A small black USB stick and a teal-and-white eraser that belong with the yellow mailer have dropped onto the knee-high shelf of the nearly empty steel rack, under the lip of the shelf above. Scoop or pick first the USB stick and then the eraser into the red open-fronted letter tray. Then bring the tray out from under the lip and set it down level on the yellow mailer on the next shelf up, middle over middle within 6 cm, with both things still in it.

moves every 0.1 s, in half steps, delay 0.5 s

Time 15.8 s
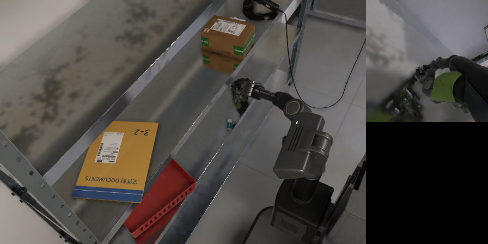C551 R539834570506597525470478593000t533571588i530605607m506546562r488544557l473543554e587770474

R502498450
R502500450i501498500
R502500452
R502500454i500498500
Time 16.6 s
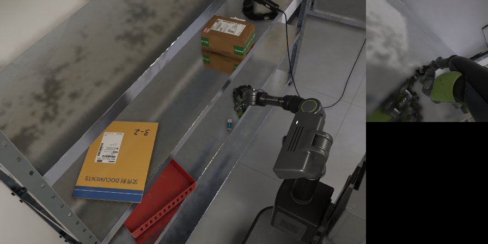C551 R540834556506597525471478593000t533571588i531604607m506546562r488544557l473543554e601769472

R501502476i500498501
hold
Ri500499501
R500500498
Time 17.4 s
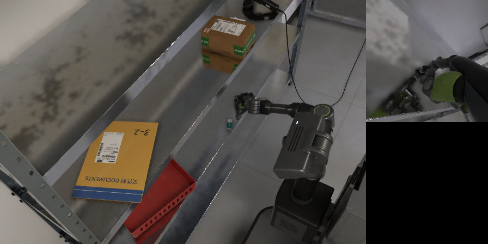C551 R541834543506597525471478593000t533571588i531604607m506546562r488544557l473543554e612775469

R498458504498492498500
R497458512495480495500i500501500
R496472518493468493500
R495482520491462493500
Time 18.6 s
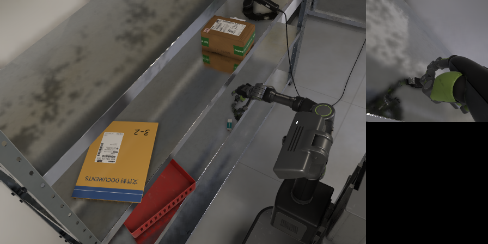C551 R540826548506598519440488579000t533571588i530604607m506546562r488544557l473543554e611774469

R494494513497468492500
R495494509499476494500
R497496506501484496500
hold
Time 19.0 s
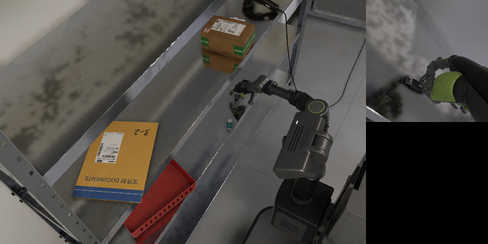C551 R539826552508598518421496562000t533571588i530604607m506546562r488544557l473543554e606770471

R500498498500498500500
hold
hold
hold
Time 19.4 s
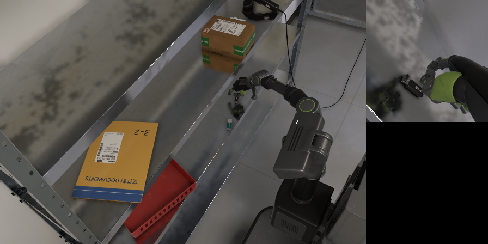C551 R538825555510598518411501545000t533571588i530604607m506546562r488544557l473543554e598768473

Rt499495506i498500500
Rt497477518i494499501m500501503r500501501
Rt492452526i491497502m500502506r500501503l500500501
Rt488439520m501501505r500501504l501501503
Rt486450508i494497501m501503506r500501504l501501503
Rt490469499i496498500r500502504l501501503
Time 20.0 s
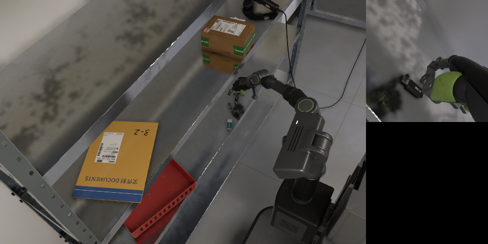C551 R538825555510598518410501544000t533571588i530604607m506546562r488544557l473543554e596768473

Ri497499500
hold
hold
Rt499503500i499497501
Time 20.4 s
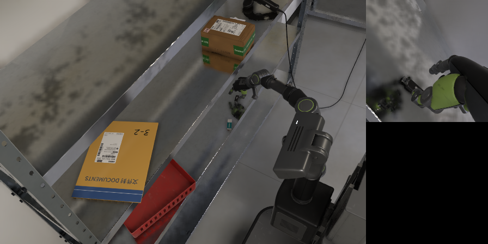C551 R538825555510598518410501544029t527529614i522602609m506548567r488544560l474543555e596768473

Rt499508499i499493502
Rt500511495i500490498
Rt501512489i501490494
Rt502513486i502490488
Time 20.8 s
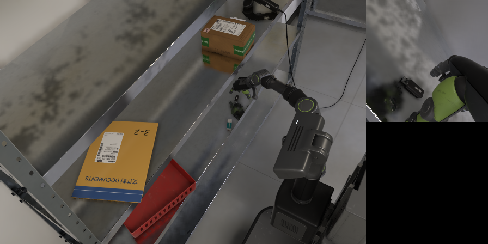C551 R538825555510598518410501544060t517499613i517601609m507550571r488546564l474544558e597768473

Rt502511489i502491490
Rt500502500i500497499
Rt501508498i501493499m500500498r500500498l500500499
Rt500501498i500498498m499500500r500499500l499500500
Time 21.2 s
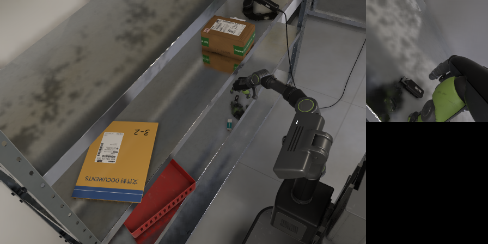C551 R538825555510598518410501544045t516509611i517590610m507550571r488546564l475544558e597768473

Rt500500496i500500496r500500501
Rt500499498i500501498m500500501r500500501
Rt500501499
Ri500499500l501500500
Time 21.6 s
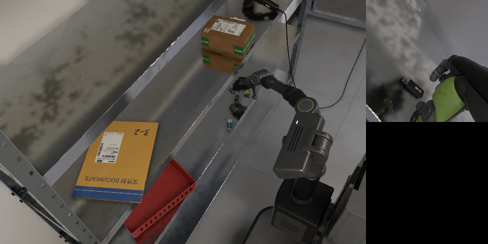C551 R538825555510598518410501544030t518519601i518581601m507550571r488546564l475544558e596768473

hold
hold
R492508503500498500500
R485518508500496500500
R480532512500494500500
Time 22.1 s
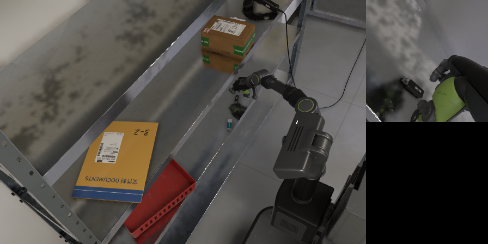C551 R538825555510598518410501544025t519522597i519578597m506550571r488546564l474544558e596768473

R484538512500494500500
R489536509
R494528503
R498514498
R500504498
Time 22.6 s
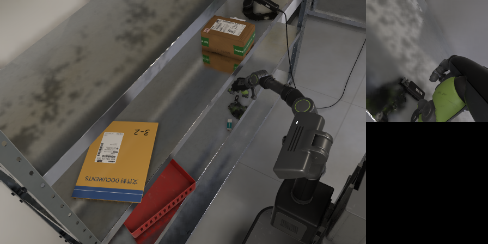C551 R536827556509598518409501542025t519523597i519578597m507550571r488546564l474544558e594769474

hold
hold
hold
R500500498
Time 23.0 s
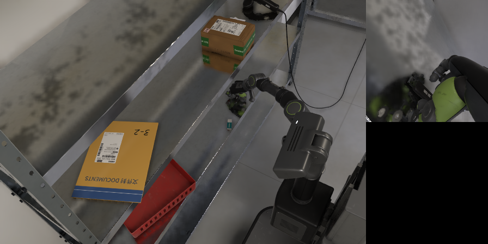C551 R534834558509598518408501540025t519523597i519578597m507550571r488546564l474544558e587772474

R500504498
R500506498
R500506498
R500508498
R500510498
R500498498
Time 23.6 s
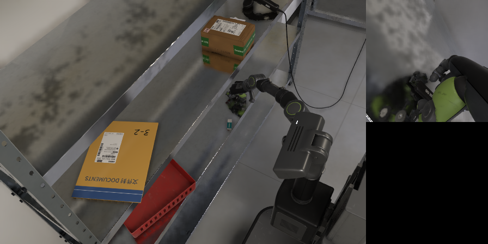C551 R534835558509598518408501540025t519523597i519578597m507550571r488546564l474544558e587773474

hold
Ri500500501
hold
hold
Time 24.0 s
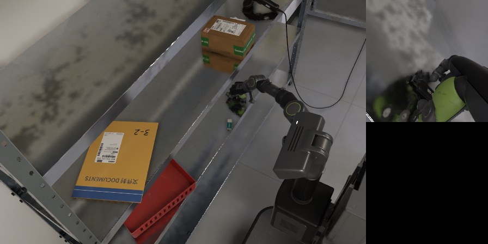C551 R534836558508598519409500540025t519523597i519578597m507550571r488546564l474544558e587773474

hold
Rt500504500i501496500
Rt500505500i501495500
hold
Ri500495500
Ri500495500
Rt500502500i501495500
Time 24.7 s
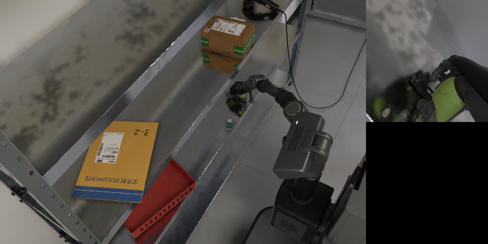C551 R534835558509598518408501540025t519523597i519578598m507550571r488546564l474544558e587773474

Rt500503500i501495500
Rt500503500i501495500
Rt500503500i501495499
Rt500503500i501495499
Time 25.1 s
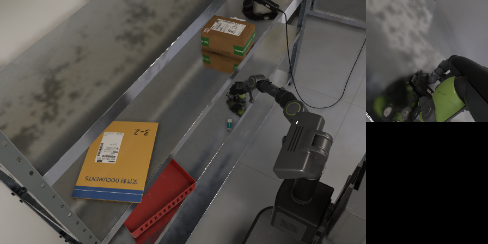C551 R534836558509598518408501540017t519528597i520573597m507550571r488546564l474544558e587773474

Rt499503500i500495499
Rt500500499i500499499
Rt500503498i500497498m500500498r500500498l500500499
R500498498t501504498m500499497l500500498
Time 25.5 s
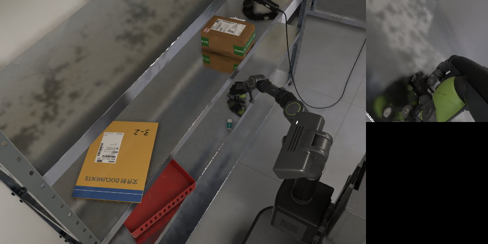C551 R534836558509598518408501540011t519530597i521566597m507550571r488546564l474544558e587773474

R500494498i501495498r500500498
R500486498i501496498m500500497r500500498l501500498
R500476498t500501500i501497499m500500497r500500498l500500498
R500466498r500500498l500500498
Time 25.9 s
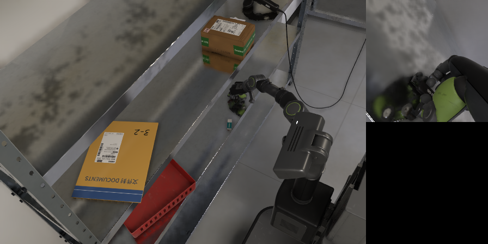C551 R534836558509598518408501540008t518532597i521563597m507550571r488546564l474544558e587773474

R500462498r500500498
R500464498r500501499l500501499
R500470498
R500482498
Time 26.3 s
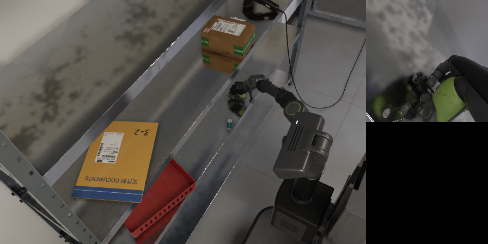C551 R534835558509598518408501540007t519533597i521564597m507549568r488546561l475544556e587773474

hold
hold
hold
R495480491
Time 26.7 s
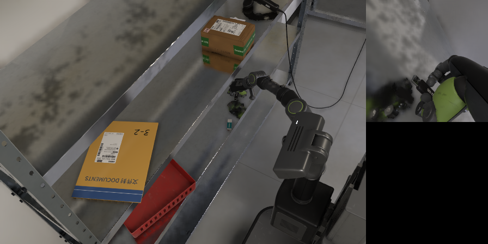C551 R534829558509598518408501540007t519533597i522564597m507549565r488546559l475544554e588770474

R490462485
R479440473
R471432460500498500500
R455432440500496500500
R445442423500496500500
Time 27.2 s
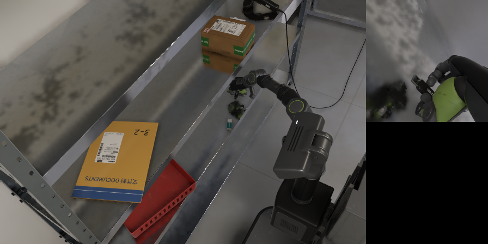C551 R534827558509598518408501540007t519533597i522564597m507549565r488547559l475545554e589769474

R435464411500496500500t500502499i500496498r500500499e527482491
R429482406500496500500i500495498m500501499e519488492
R427494404500494500500t500503498i500495497m500500498r500500498l500500499
R426498404500494500500m500500498r500500498
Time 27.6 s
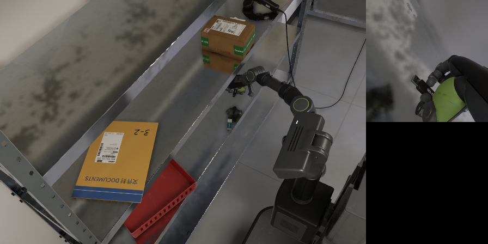C551 R531818554509598519408501540007t519533597i522564597m507549565r488547559l475545554e592765473

R427498404500494500500i501495497m500500498r500500498l500500498
R427500404m500500498
R428498402500496500500r500501499
R428498402498494500500e464474495
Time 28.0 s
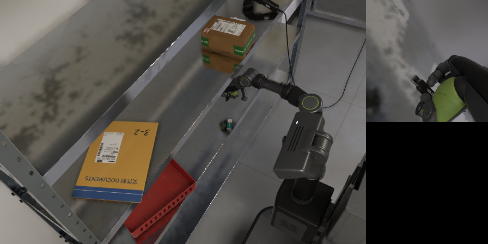C551 R520810538508598519407500538007t519533597i521564597m507550565r488547558l475545554e598761471

R428498402498494500500e460476495
R427500404500494502500
R427498404500494502500
R427500404
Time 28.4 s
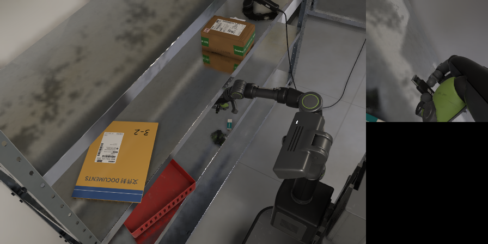C551 R506810520508598520406501535007t519533597i521564597m507550563r488547556l474545552e596756470

R427498404500496500500m500501500l500501500
R428498402500494500500e432476477
R428498402r500500499e433482475
R429498406500496502500m500500499e431486473
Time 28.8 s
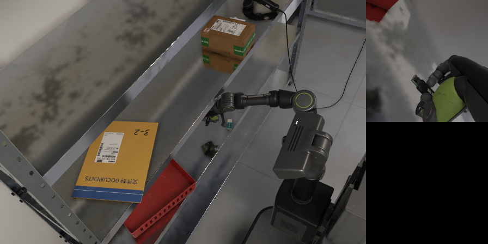C551 R492810502507598520405501531007t519533597i521564597m507550562r488548556l474545551e588750469

R427498404500494502500t500502499e428486467
R427498404t500501500i501497498m500500501r500500501e426490462
R429500404500494500500m500500503r500499502l500499501e427496458
R429500404r500499503l500499502e427502456
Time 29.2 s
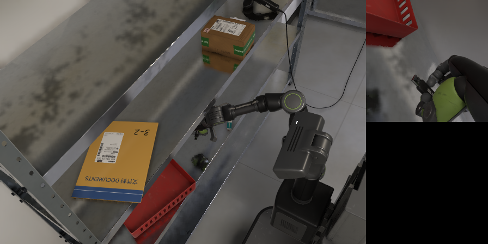C551 R479810483507598520404501528007t519533597i521564597m507550562r488548556l474546551e575744465

R427500404502494502500t500501499m500499502e427508452
R429504406
R436522415500494502500
R447542429
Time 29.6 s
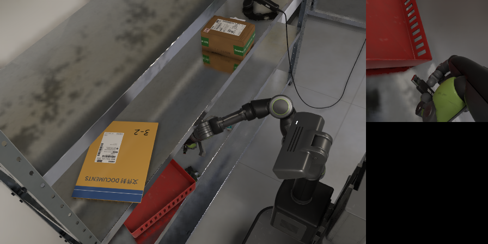C551 R465810465506598520403501525007t519533597i521564597m507550561r488548555l474546551e562741458

R464564451t500502499i500496498
R479576471i500495498r500500499
R491580489t500503499m500501499l500500499e473536493
R498574498t500503498m500500498r500501498
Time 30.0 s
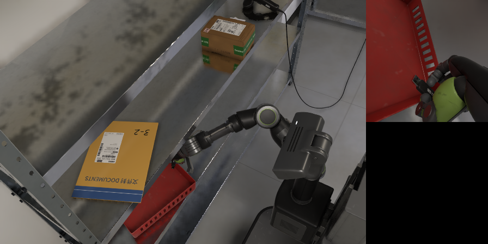C551 R452811447505598521403500522007t519533597i522564597m507550564r488547558l474545553e548742449

R500558500m500500498
R502540500t500501499i501496498m500500499
R500518500m500500501r500499501l500500501
R502506500m500500502r500499502
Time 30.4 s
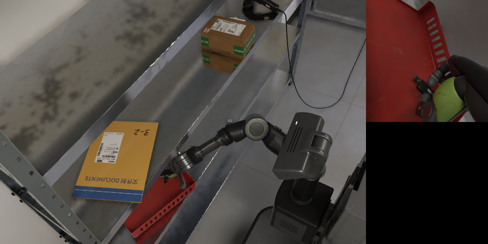C551 R444822436505598520402501521007t519533597i521564597m507549564r488547558l474545553e538748441

Rm500500502
hold
hold
Ri500498499
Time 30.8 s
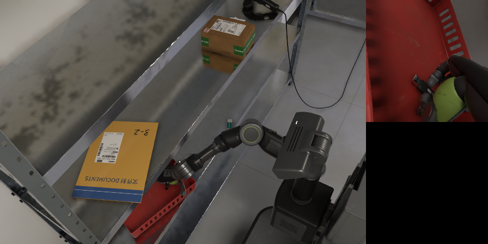C551 R443834436505598520402500521007t519533597i521564597m507550563r488548556l474545552e534753441

Rt500500501i500499500
Rt500499500i500501500
Rt500498500i500502500
Rt500497501i500502500
Rt500496501i500503501
Rt500491500i498511501m500500502r500500502l500500502
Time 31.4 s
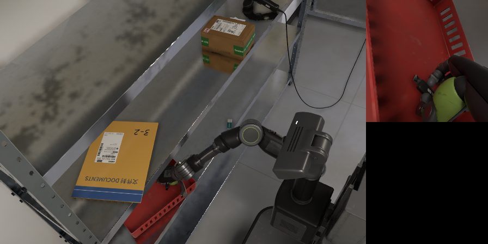C551 R444835436504598520402500521007t519533597i521564597m507550565r488547558l474545553e534754441

Rt501487500i498517500m500500504r500499504l500499503
Rt500488502i497517499m500500504l500499503
Rt500496501i498513499m500500503r500500503l500500503
Rt499500500m500500502l500500502
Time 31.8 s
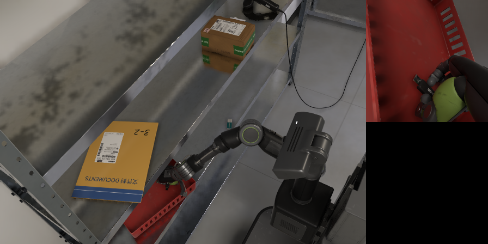C551 R444835436504598520402500521010t519532597i521566597m507550565r488547558l474545553e534754441

Rt500502500i500498500
Rt500505499i501492500m500500499r500500499l500500499
Rt500505499i501491500m500500497r500500498l501500498
hold
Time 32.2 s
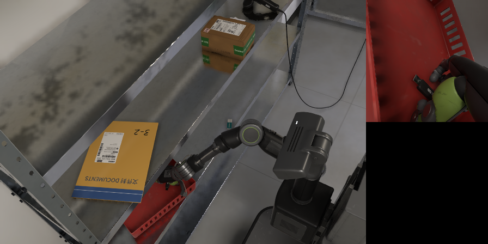C551 R444835436504598520402500521028t519520597i519580597m507550568r488546561l474544556e534754441

Rt500503500i500496500m500500497r500500498l501500498
R500488500t500497501i500502501m500500503r500500502l500500502
R500466500
R504436502
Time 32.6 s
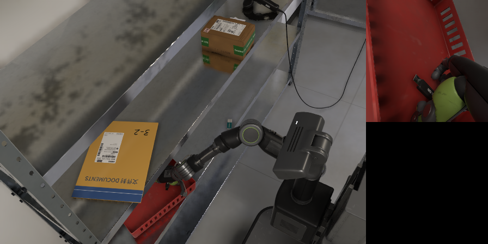C551 R444835436505598520402500521029t518521597i519583597m507550570r488546563l474544558e534754441

R509408507e530462516
R525400523500498500500
R545408544498498500500
R566434565496498499500
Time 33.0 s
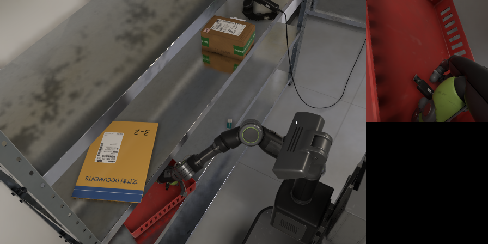C551 R444834436505598520402500521022t519525597i520577597m507550567r488546561l475544556e534753441

R581462577496498499500e591474562
R588486584496498499500e595490564
R590496586496498499500
R592498588494498499500
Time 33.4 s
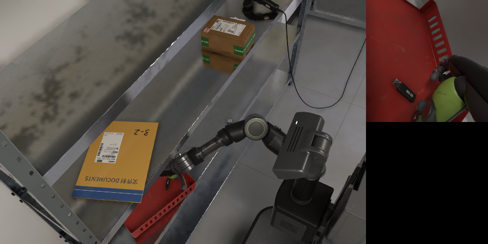C551 R445820438504598520402500520027t518521598i519580598m507550570r488546563l475544558e540747444

R592500588494498499500
R590500588496498499500e601528545
R590500588496498499500e602538539
R590500586496498499500e601546531
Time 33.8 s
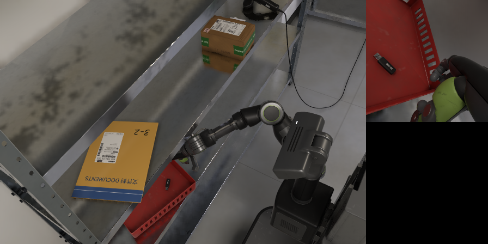C551 R459811451503598518402500519027t518521598i519580598m507550570r488546563l475544558e556741454

R590500586494498499500
R590500586
R590500588496498499500
R590504586496498499500
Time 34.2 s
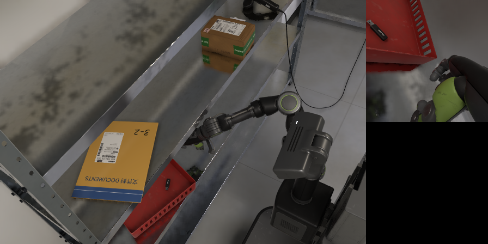C551 R476811468502599515402500518027t518521598i519580598m507550570r488546563l475544558e574743464

R588510586496498499500
R586522584496498499500
R584536583
R577550576498500498500
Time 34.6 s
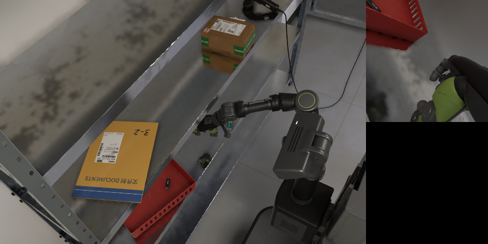C551 R492811485501599512401499516027t518521598i519580598m507550570r488546563l475544558e593753469

R570562567498500498500
R558562554
R541550540
R525530523500500500500
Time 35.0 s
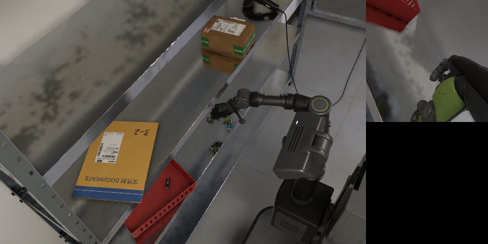C551 R509813501500600509401499514027t518521598i519580598m507550570r488546563l475544558e606764470

R511512509
hold
hold
R491502493
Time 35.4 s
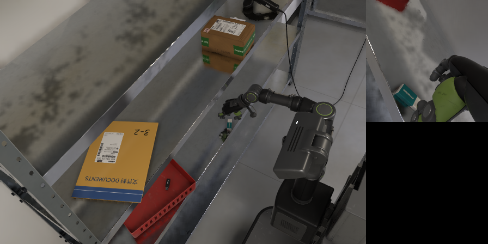C551 R522823515501600507401500514027t518521598i519580598m507550570r488546563l475544558e611773469

R482508486
R474518479
R474526479500502500500
R482530486
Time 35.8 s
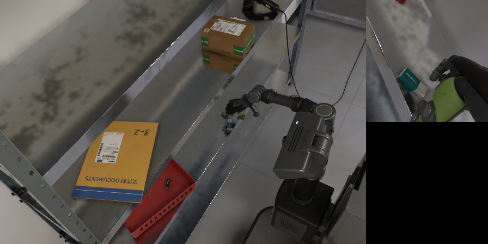C551 R525827518501600507401500514027t518521598i519580598m507550570r488546563l475544558e612774468

R491530493
R498524498
R500516498
R500508498
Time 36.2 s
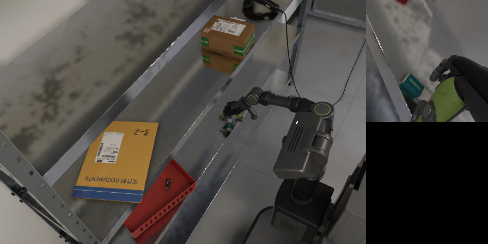C551 R522830515501600507401500514027t518521598i519580598m507550570r488546563l475544558e611772469

hold
hold
Rt500503500i500497500
Rt500505500i500495500
